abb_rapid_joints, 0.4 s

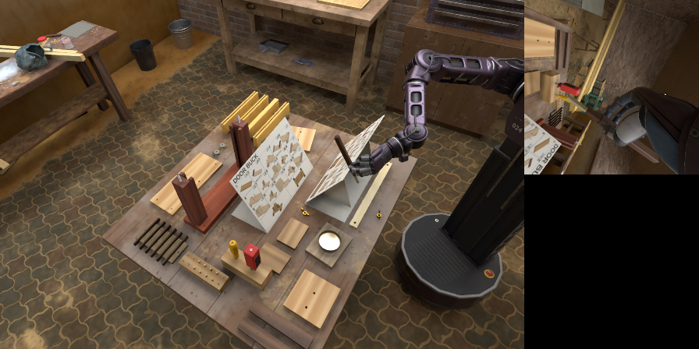R joints 106 29 -117 89 22 -56 31, 697 -142 429, 67 -62 -41, 70 71 8, 8, tips 10 30 103, 21 50 104, 1 52 104, -8 34 48, -16 30 49. Torso joints 796. Base. Camera 1190 381 1232, -22 -60 -77, -90 42 -8
MoveAbsJ [105.7,29.1,-117.4,89.1,21.9,-55.7,30.8], vmax, fine, tool0;
g_MoveTo 7.8;
Set_thumb [10.2,30.3,102.8];
Set_index [20.8,49.8,104.0];
Set_middle [0.9,51.5,104.0];
Set_ring [-8.1,34.0,48.4];
Set_little [-16.3,30.2,48.6];
Set_torso [796.2];
Set_base [0.0,0.0,0.0];

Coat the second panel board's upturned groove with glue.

MoveAbsJ [105.6,28.9,-118.0,89.0,21.5,-55.5,31.6], vmax, fine, tool0;
g_MoveTo 0.0;
Set_thumb [14.6,60.1,86.0];
Set_index [17.2,34.3,96.7];
Set_middle [3.9,36.2,96.4];
Set_ring [-8.2,34.0,48.0];
Set_little [-15.7,31.0,48.3];
Set_torso [809.9];
Set_base [0.2,0.1,0.0];
